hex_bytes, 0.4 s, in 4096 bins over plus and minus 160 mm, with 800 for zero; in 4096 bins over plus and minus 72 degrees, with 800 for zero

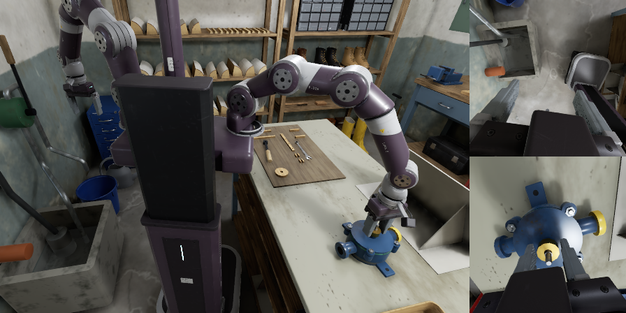R 454 623 517, 0 100 0, 98 0 21, 43. L -626 453 995, 0 100 0, 100 0 -8, 94. Base. Camera 716, 1 56 83, 100 -2 0

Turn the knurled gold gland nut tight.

7FF7FA80B801802806AD7800800800800800800000800800800
